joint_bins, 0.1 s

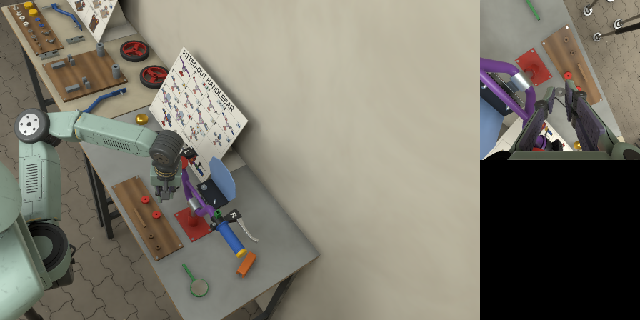R joints -75 110 66 121 65 101 68, 592 72 181, 4 9 -100, -86 50 1, 18. Torso joints 599. Base. Camera 256 -554 1263, 44 45 -78, 82 -56 14

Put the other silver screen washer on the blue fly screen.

139 127 127 115 131 133 157 0 128 128 128 128
